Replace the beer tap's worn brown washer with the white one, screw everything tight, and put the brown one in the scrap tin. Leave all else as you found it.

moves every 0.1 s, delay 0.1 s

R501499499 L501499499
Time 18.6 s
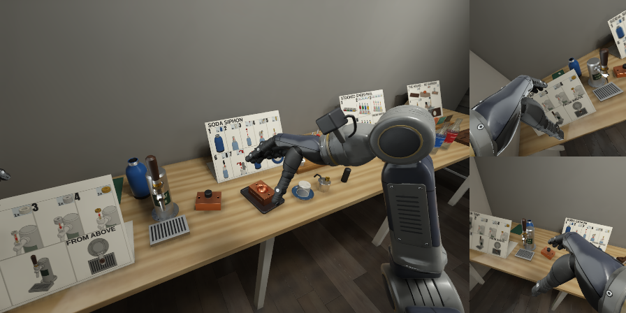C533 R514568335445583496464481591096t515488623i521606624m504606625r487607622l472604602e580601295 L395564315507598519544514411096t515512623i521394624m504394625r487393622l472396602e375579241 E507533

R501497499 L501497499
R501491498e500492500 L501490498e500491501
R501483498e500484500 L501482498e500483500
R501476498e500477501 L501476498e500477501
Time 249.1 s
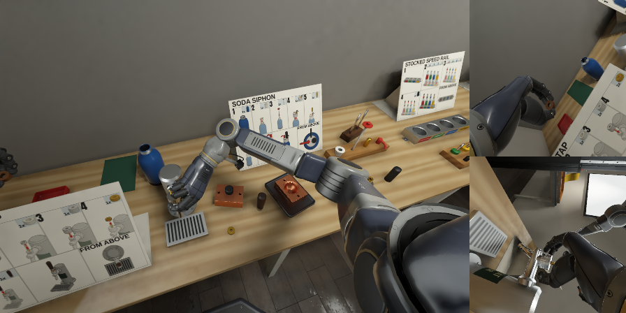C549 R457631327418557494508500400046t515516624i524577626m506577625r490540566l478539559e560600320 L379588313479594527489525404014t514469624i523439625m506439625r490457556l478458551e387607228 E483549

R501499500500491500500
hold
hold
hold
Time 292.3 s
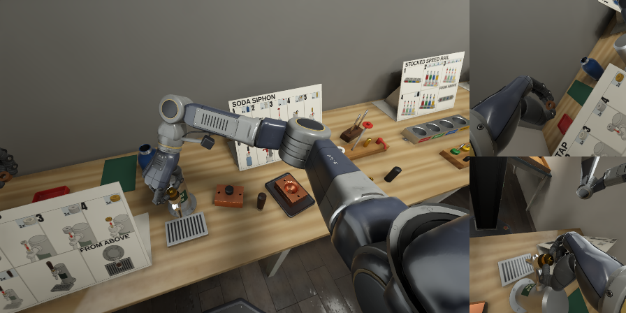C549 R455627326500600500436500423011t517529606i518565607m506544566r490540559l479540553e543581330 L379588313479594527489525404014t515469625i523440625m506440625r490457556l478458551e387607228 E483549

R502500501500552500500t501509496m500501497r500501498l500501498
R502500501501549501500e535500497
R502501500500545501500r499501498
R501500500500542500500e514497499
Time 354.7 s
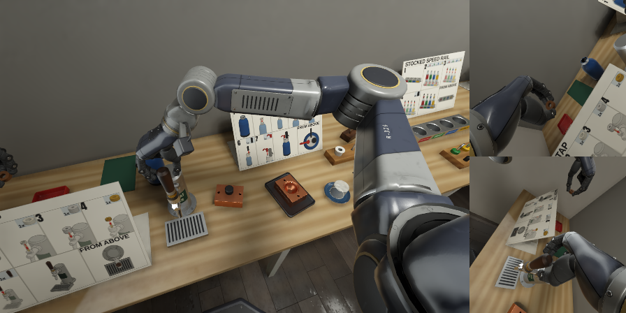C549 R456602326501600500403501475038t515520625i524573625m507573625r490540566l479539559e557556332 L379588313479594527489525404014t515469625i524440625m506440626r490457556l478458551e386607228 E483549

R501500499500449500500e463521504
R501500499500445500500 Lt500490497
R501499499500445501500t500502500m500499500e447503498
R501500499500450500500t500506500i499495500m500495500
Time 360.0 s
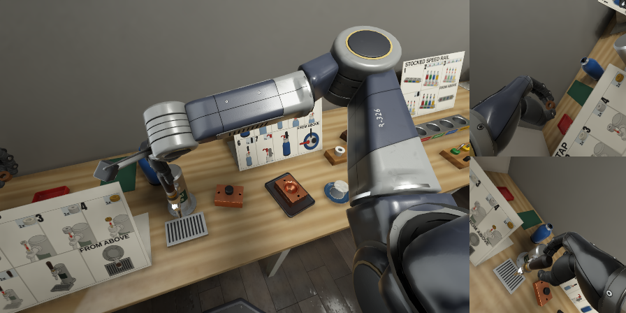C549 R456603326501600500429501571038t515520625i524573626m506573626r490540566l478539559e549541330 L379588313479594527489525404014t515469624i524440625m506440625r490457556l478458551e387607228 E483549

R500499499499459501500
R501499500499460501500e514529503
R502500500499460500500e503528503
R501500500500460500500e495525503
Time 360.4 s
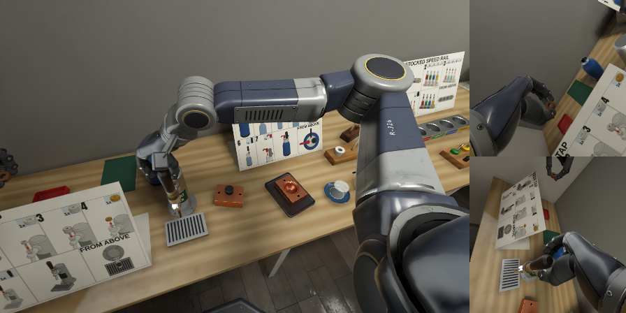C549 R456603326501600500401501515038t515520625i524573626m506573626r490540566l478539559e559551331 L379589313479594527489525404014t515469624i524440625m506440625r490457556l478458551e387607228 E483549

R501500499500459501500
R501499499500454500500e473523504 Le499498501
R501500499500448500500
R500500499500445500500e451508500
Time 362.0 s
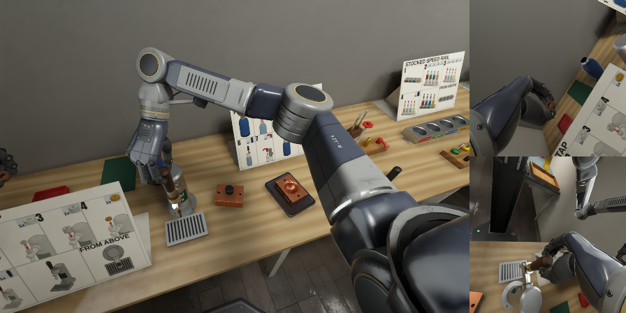C549 R456603326501600500463501407024t514526624i524564626m506566625r490540562l479539555e534563332 L379588313479594527489525404014t515469624i524440625m506440625r490457556l478458551e387607228 E483549

R501499500501553501500t505532488i497484494m499485494l500500498e548493501
R502499500501551501500t506534486i496482493m499484493r500501497l500501498
R501499500500547501500t506533487i497483494e532471496
R501499500500544500500t506532487m500485494l500501499
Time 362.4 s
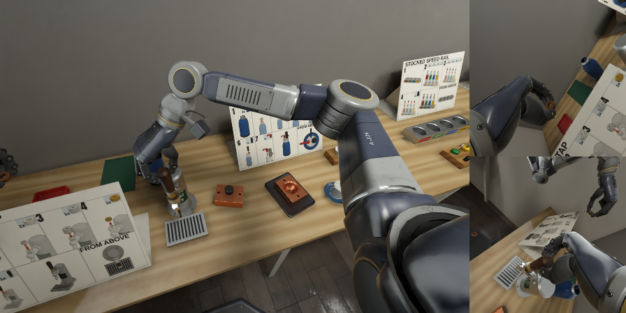C549 R456603326500600500406500466023t514527624i524564625m505566625r491540558l479540552e557557332 L379588313479594527489525404014t515469624i524440625m506440625r490457556l478458551e387607228 E483549

R501499500501541500500t505530488i497484494m500486494r499501499l500501499e509457493 Lt500490498
R501499500501538501500t505529489m500487494
R502499500500537500500m500487495r499501499l500501499e492468494
R502499500500538500500t505528490i497484495m500488495r500501499e484488499
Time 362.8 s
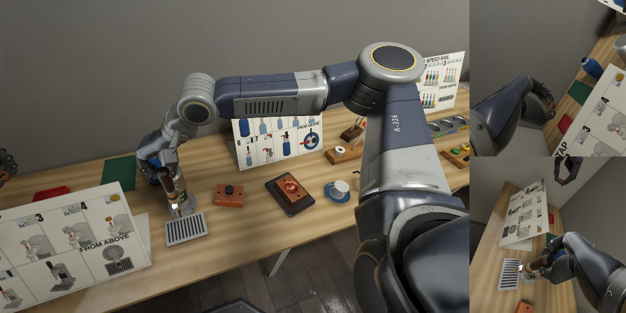C549 R456603326500600500403500525023t515527624i524565625m506565625r490541557l478541551e558540329 L379588313479594527489525404014t514470625i524440625m506440625r489457556l478458551e387607228 E483549

R501499500500540500500t504521493i497487496m500490496e479509505
R501499500500541500500r500502499e472521508
R502499500501542500500t507524492i497487496m500489496
R502499500501540500500t509527490i497485495m500487495r500501500
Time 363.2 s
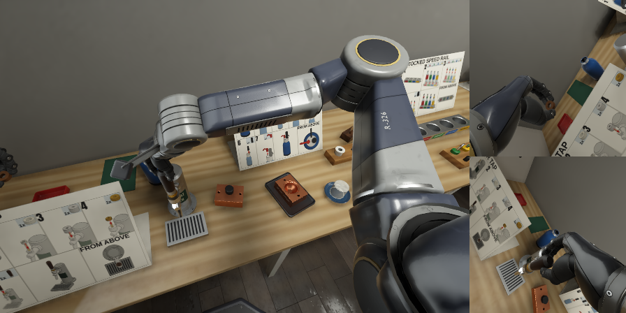C549 R456603326500600499433501575023t511527624i524564625m506566625r490543556l478542551e546544331 L379588313479594527489525404014t514470625i524440625m506440625r490457556l478458551e387607228 E483549

R502498500501535500500t511530489i497484494m499486494
R502498500500530500500e468495495
R503498501500527499500t516529490
R504498501500520499500t519529490i496487495m499485494
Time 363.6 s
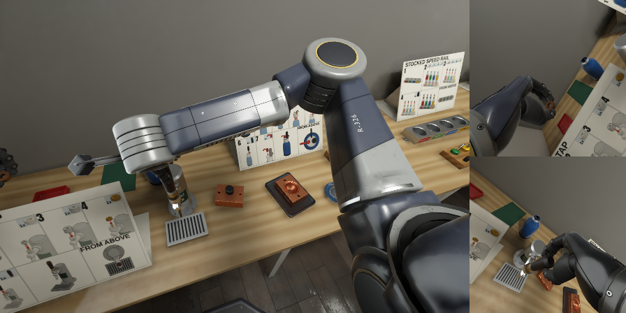C549 R455604326499600500472500596021t505528623i525562625m506567625r490543556l478542551e536543330 L379589313479594527489525404014t514470625i524440625m506440625r490457556l478458551e387607228 E483549

R504498499500510500500t521528490
Ri496485495m500491496
Rt519527491
Rt520526491m500492497
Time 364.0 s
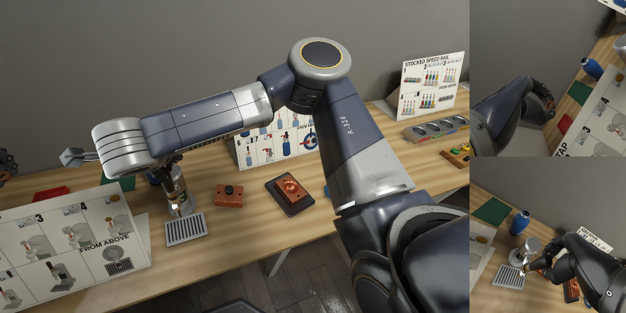C549 R456603326500600500489500599021t508528623i524565625m506563624r490543556l478542551e531543329 L379588313479594527489525404014t514470625i524440625m506440625r490457556l478458551e387607228 E483549

hold
Rt515519495i498488497m500494498 Lt502489497
Rt505507499i499496499m500498499
Rt498500500i501500500m500502500
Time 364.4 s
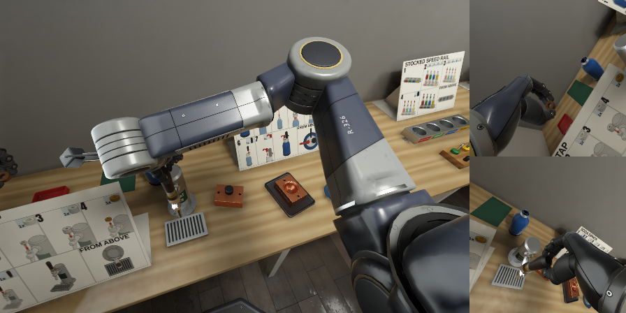C549 R456603326501600500489500599021t510528624i524565626m506562624r490543556l478542551e531543329 L379588313479594527489525404014t514470625i524440625m506440625r489457556l478458551e387607228 E483549

R497499498500501500500t498498499i500501499m500503500
Rt499497499i500502499m500504500
R500499498499501500500t501496500i500504500m500504500
R501498499t505488500i500511500m500513500r500498503l500498504
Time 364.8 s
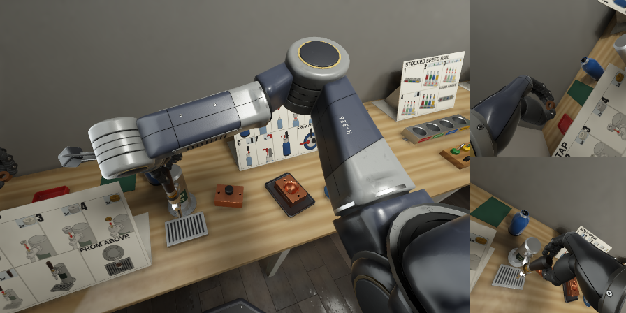C549 R456603326501600500490500600028t507524623i524568625m506567624r490543556l478542551e530543329 L379589313479594527489525404014t515469625i524440625m506440625r490457556l478458551e387607228 E483549

R502490499500497501500t506490501m500514501r500499503l500499503
R502481499500493500500t505494501m500508501r500498506l501498506
R503475500500491500500t503499501i499502500r500499504l501500503e512486498
R504473500500490500500l500500503
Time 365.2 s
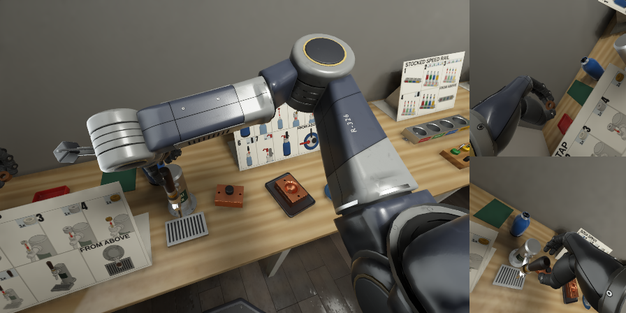C549 R456598326500600500484500599049t513515624i524578625m506579625r490541561l478540556e534539329 L379588313479594527489525404014t515469625i524440625m506440625r489457556l478458551e387607228 E483549

R510475501501490501500m500499500r500500502l500500502
R519479504502491501500t501500500r500500502
R533486509503493501500r500500502
R544492512503495502500r500500502l500500501
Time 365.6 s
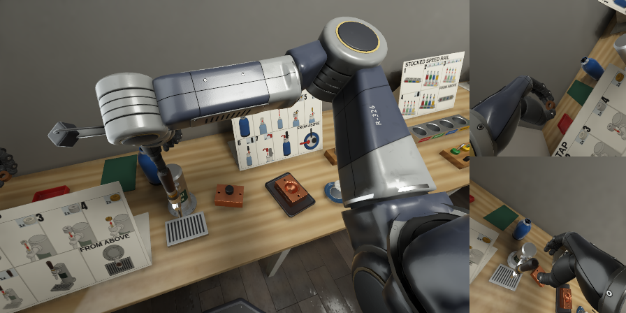C549 R461587328499600502470498595049t515515625i523578625m506578625r490541564l478540558e547536329 L379588313479594527489525404014t515469625i524440625m506440625r490457556l478458551e387607228 E483549

R549496514503496502500e558515499
R550497514504496502500e560519494
R550497514504496502500r500499501l501499501e562520487
R550498514503496502500e560530482
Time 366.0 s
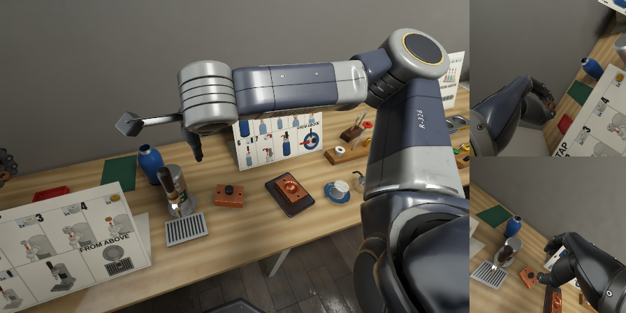C549 R479586334496600507465492593049t515515625i523578625m506578625r490541565l478540559e566541327 L379588313479594527489525404014t515469625i524440625m506440625r490457556l478458551e387607228 E483549

R550499514503497501500e558534477
R550499514504496501500e554529468
R549500514506492498500e554524460
R549500513509489496500e550524453
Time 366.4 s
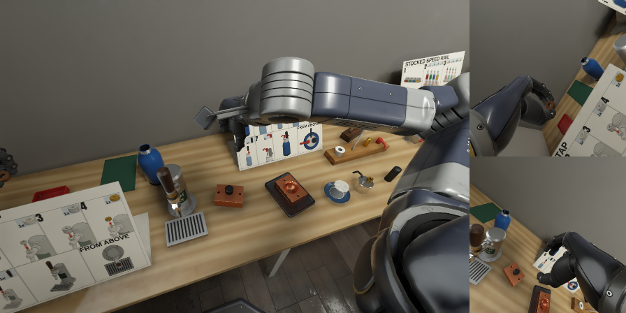C549 R503585341493599513458485590049t515515625i523578625m506578625r490540566l479539560e598556312 L379588313479594527489525404014t515469625i524440625m506440625r490457556l478458551e387607228 E483549

R549501513510488495500e544526448
R548501513509488495500e536529447
R547501513509489496500e527528447
R543501512508490496500
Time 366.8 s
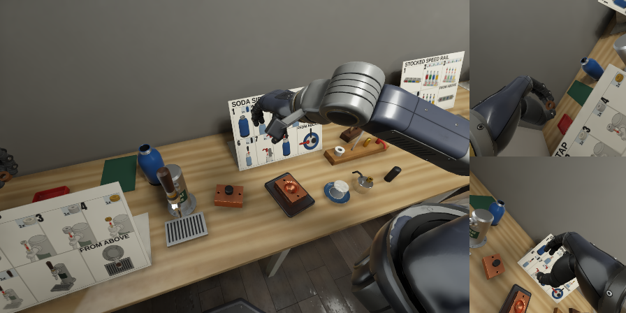C549 R524586348496597526442477578049t515515625i523578625m506578625r490540566l479539560e614568289 L379588313479594527489525404014t515469625i524440625m506440625r490457556l478458551e386607228 E483549

R534502509506492496500
R523501506504495498500
R512500502502497499500
hold
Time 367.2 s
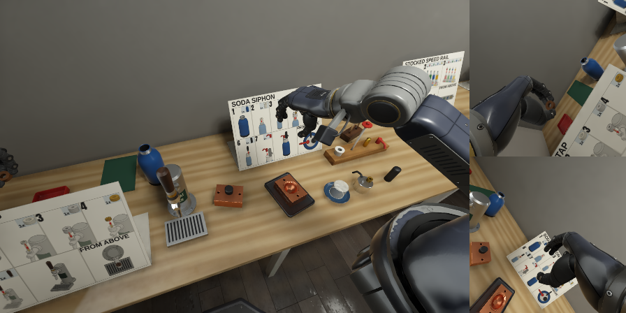C549 R536586352497594533434473570049t515515625i523578625m506578625r490540566l479539560e617574279 L379588314479594527489525404014t515469625i524440625m506440625r490457556l478458551e386607228 E483549

R500500499
hold
hold
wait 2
R499499499
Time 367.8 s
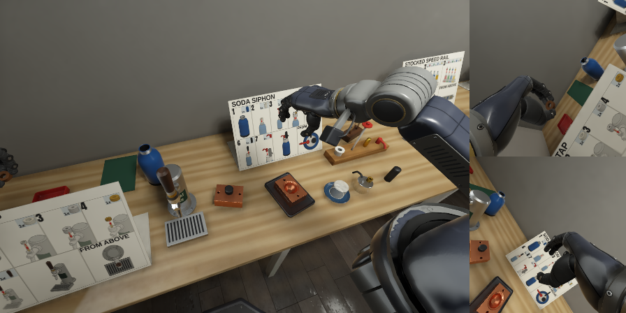C549 R537586352497594534433473569049t515515625i523578625m506578625r490540566l479539560e617575278 L379588314479594527489525404014t515469625i524440625m506440625r489457556l478458551e386607228 E483549

hold
hold
hold
B500503498
B501510493
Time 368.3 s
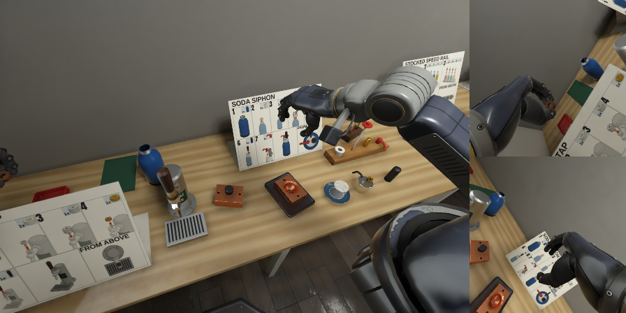C549 R537586353497594534433473569049t515515625i523578625m506578625r490540566l479539560e617574278 L379588314479594527489525404014t515469625i524440625m506440625r489457556l478458551e386607228 E483549

B503521486
B504533479
B505543473
B506551468
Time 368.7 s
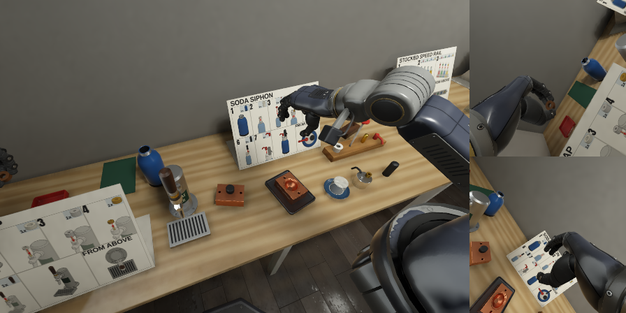C549 R536586352496594533433473569049t515515625i523578625m506578625r490540566l479539560e613574276 L378588313478594527489525404014t515469625i524440625m506440625r490457556l478458551e382607228 E483549

B508557463
B508560460
B509562459
B509561460
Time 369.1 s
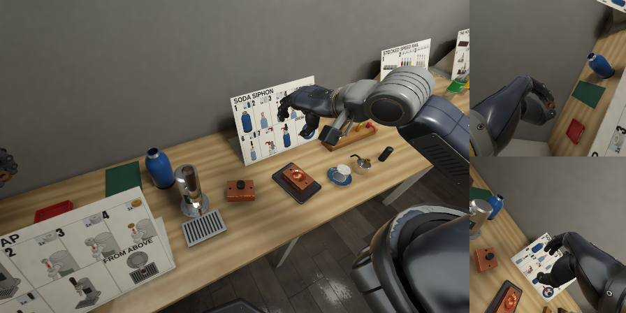C549 R537586353497594534433473569049t515515625i523578625m506578625r490540566l479539560e617574279 L378588314479594527489525404014t515469625i524440625m506440625r490457556l478458551e386607229 E483549

B508559462
B507554465
B506548469
B505539474
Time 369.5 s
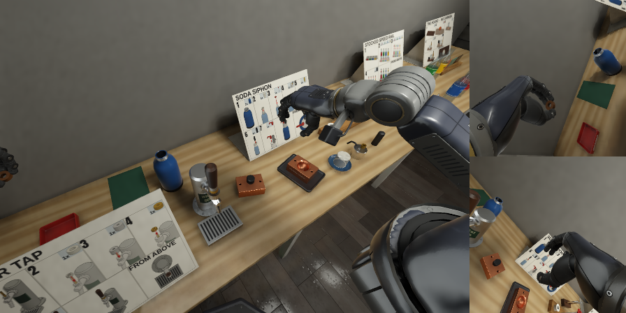C549 R537586353497594534433473569049t515515625i523578625m506578625r490540566l479539560e616574277 L379589314479594527489525404014t515469625i524440625m506440625r490457556l478458551e385607229 E483549

B503530480
B502519488
B501507495
hold
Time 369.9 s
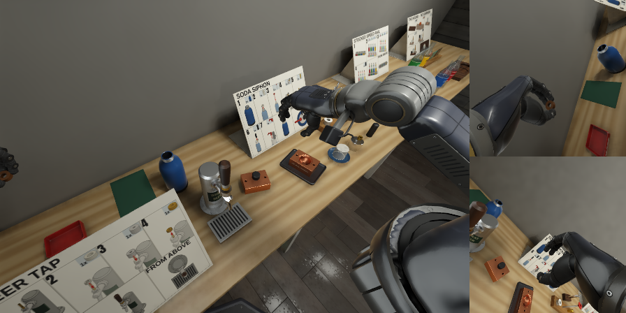C549 R538586353497594534433473569049t515515625i523578625m506578625r490540566l479539560e619575278 L379589314479594527489525404014t515469625i524440625m506440625r490457556l478458551e388607229 E483549

hold
hold
hold
hold
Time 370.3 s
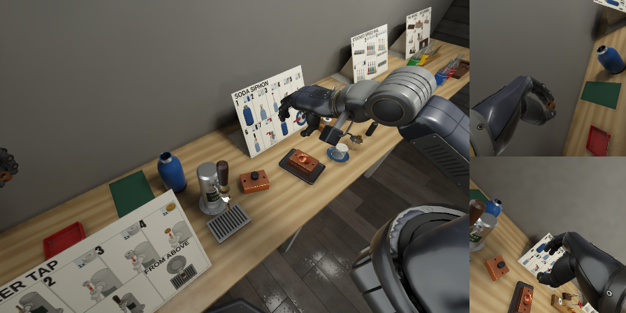C549 R537586353497594534433473569049t515515625i523578625m506578625r490540566l479539560e616574278 L378588313478594527489525404014t515469625i524440625m506440625r490457556l478458551e385607228 E483549

L499501499
L503502501500503500500
L508506504499507500500
L511512508498511500500e500500498
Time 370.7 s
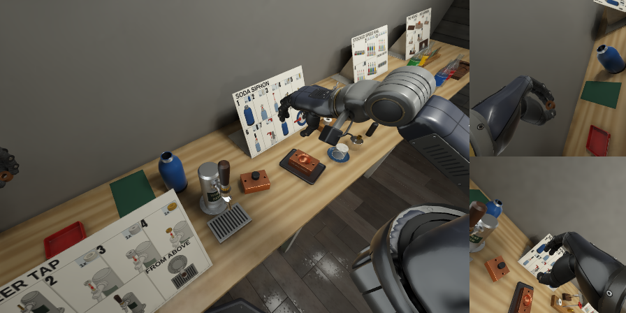C549 R537586353497594534433473569049t515515625i523578625m506578625r490540566l479539560e617574278 L379589314479594527487525404014t515469625i524440625m506440625r490457556l478458551e387607229 E483549

L513518511498514501500e500500496
L516523511498518501500e500501496
L519528511498521501500e500500497
L520532511497524501500e498497497
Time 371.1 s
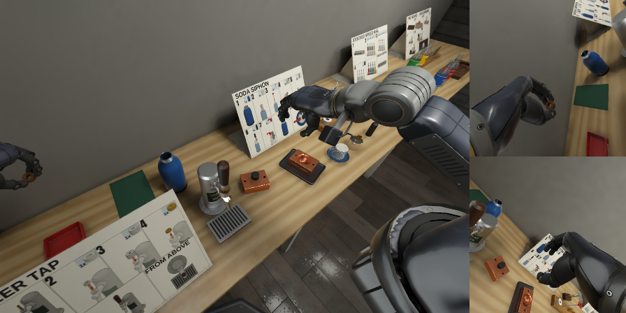C549 R537586353497594534433473569049t515515625i523578625m506578625r490540566l479539560e617574278 L386598319485595528463521409014t515469625i524440625m506440625r490457556l478458551e387607227 E483549

L522536510496526501500e495494498
L522541508496527502500e493491498
L519544505497526503500e491487498
L515545501497525503500e489483498
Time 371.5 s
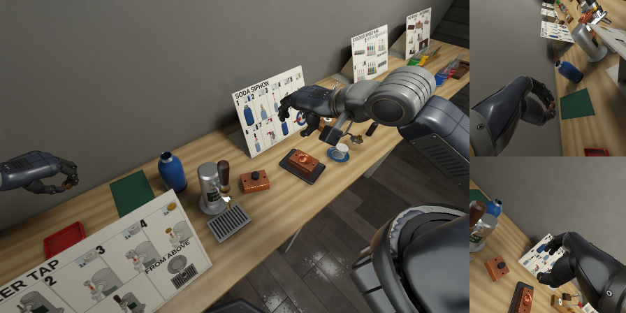C549 R537586353497594534433473569049t515515625i523578625m506578625r490540566l479539560e617574278 L394613323492596526434515426014t515469625i524440625m506440625r489457556l478458551e385605226 E483549

L509545497497523504500e487479500
L503544495497519504500e486476501
L496543493497516504500e486473503
L489542491498513505500e486470505
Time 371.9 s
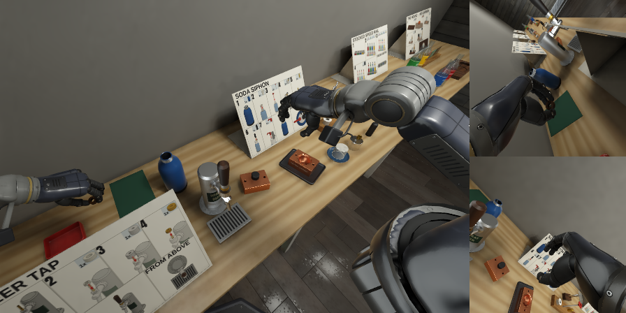C549 R537586353497594534433473569049t515515625i523578625m506578625r490540566l479539560e617574278 L399636323496597523411507454014t515469625i524440625m506440625r490457556l478458551e378593226 E483549

L480540490498509505500e487468507
L472537489498506505500e489468510
L464532489498505505500e492471514
L458527488498503505500e495476516
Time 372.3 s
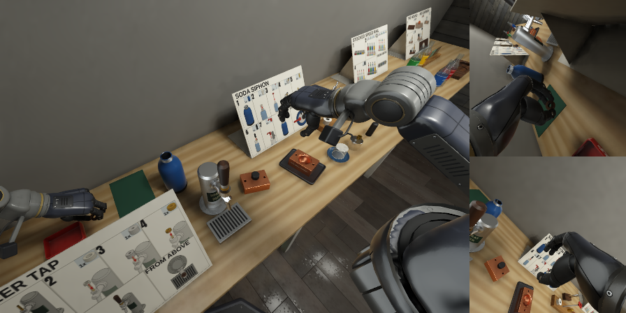C549 R537586352497594534433473569049t515515625i523578625m506578625r490540566l479539560e617574278 L390651319492598520406499465014t515469625i524440625m506440625r489457556l478458551e374582229 E483549

L457520489498501505500e497480517
L461513491499501504500e499484516
L466508493499501503500e500490517
L472505494499501502500e501495515
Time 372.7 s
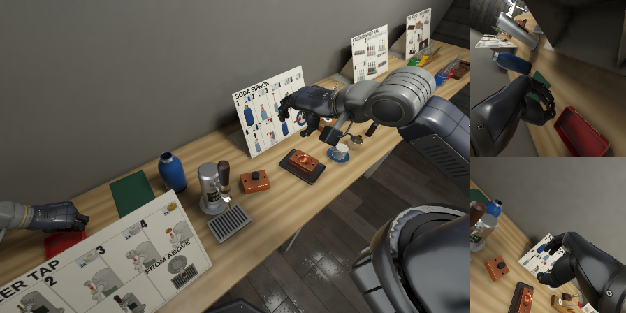C549 R537586352497594534433473569049t515515625i523578625m506578625r490540566l479539560e617575278 L370662314485597518405492469014t515469625i524440625m506440625r489457556l478458551e372573237 E483549

L478502495500501502500e501497511
L483501496500500502500e501497509
L488500497e501498507
L493500498e501500505
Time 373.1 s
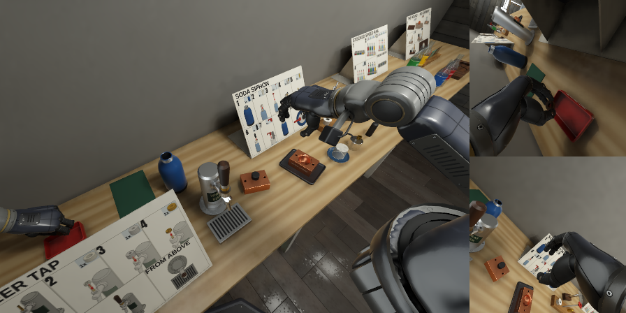C549 R537586352497594534433473569049t515515625i523578625m506578625r490540566l479539560e617575278 L361663313483597517405489469014t515469625i524440625m506440625r489457556l478458551e373571241 E483549

hold
L500499499
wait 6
L500500499
hold
hold
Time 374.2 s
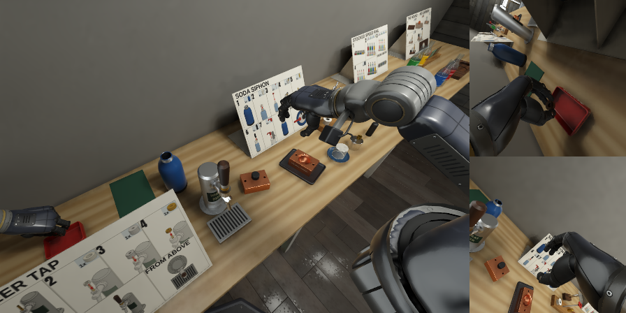C549 R537586352497594534433473569049t515515625i523578625m506578625r490540566l479539560e617574278 L359663312483597517405489469014t515469625i524440625m506440625r489457556l478458551e373571241 E483549

L501500500
L501508500
L500516499500501500500e504519504
L500521499e507525502
L500522499e508524503
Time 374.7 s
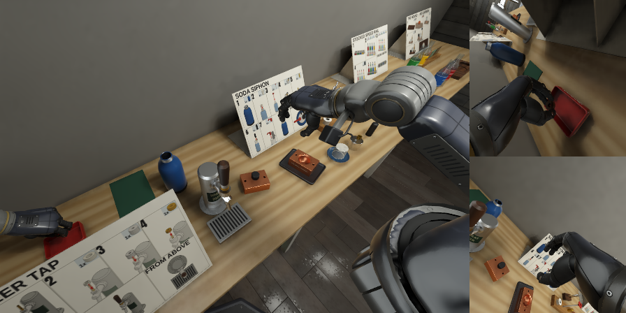C549 R537586352497594534433473569049t515515625i523578625m506578625r490540566l479539560e617574278 L359666313483597517405489470014t515469625i524440625m506440625r490457556l478458551e374575242 E483549

L501521499
L501517499t501492498i499504499m500502499
L501509499t500497500i500502500m500501500
Lt500501500i500499500m500499500
